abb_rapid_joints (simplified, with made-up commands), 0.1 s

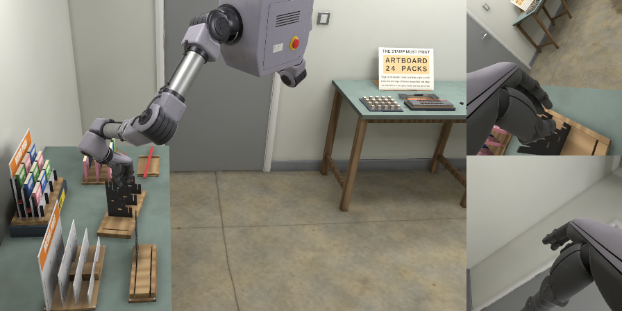R joints 9 26 132 11 -69 0, 537 -354 622, 55 -21 -80, 83 24 51, 96, tips 15 -12 123, 26 105 124, 5 106 125, -16 106 122, -40 102 103. L joints -21 48 93 90 -69 -98, 258 421 236, 3 -5 -100, -9 99 -5, 16, tips 15 -31 124, 22 -62 126, 5 -62 125, -12 -63 122, -32 -64 110. Torso joints 790. Base. Camera -964 1237 1189, 57 -66 -50, -73 -68 6
T_ROB_R: MoveAbsJ [8.6,25.9,131.9,11.4,-68.8,0.2], v10, fine, tool0;
T_ROB_R: g_MoveTo 96.0;
T_ROB_R: Set_thumb [15.0,-12.1,123.1];
T_ROB_R: Set_index [25.9,105.5,124.4];
T_ROB_R: Set_middle [5.0,106.4,125.3];
T_ROB_R: Set_ring [-16.1,106.2,121.7];
T_ROB_R: Set_little [-39.7,102.0,103.2];
T_ROB_L: MoveAbsJ [-21.4,48.0,93.2,89.7,-69.4,-97.9], v10, fine, tool0;
T_ROB_L: g_MoveTo 16.1;
T_ROB_L: Set_thumb [14.8,-31.3,124.1];
T_ROB_L: Set_index [21.8,-62.3,125.7];
T_ROB_L: Set_middle [5.0,-62.4,125.3];
T_ROB_L: Set_ring [-12.2,-62.6,121.5];
T_ROB_L: Set_little [-31.5,-63.6,109.7];
Set_torso [789.9];
Set_base [0.0,0.0,0.0];

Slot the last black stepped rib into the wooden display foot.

T_ROB_R: MoveAbsJ [8.7,25.8,131.9,11.4,-68.8,0.1], v10, fine, tool0;
T_ROB_R: Set_thumb [15.0,-12.0,123.1];
T_ROB_R: Set_index [25.9,105.4,124.4];
T_ROB_R: Set_ring [-16.1,106.2,121.8];
T_ROB_L: MoveAbsJ [-26.5,51.6,94.7,90.2,-75.5,-111.0], v400, fine, tool0;
T_ROB_L: g_MoveTo 16.4;
T_ROB_L: Set_thumb [14.9,-30.8,124.1];
T_ROB_L: Set_index [22.1,-62.3,125.7];
T_ROB_L: Set_middle [5.0,-62.1,125.3];
T_ROB_L: Set_ring [-12.4,-62.0,121.5];
T_ROB_L: Set_little [-31.3,-63.7,109.7];
Set_base [0.0,0.1,0.0];
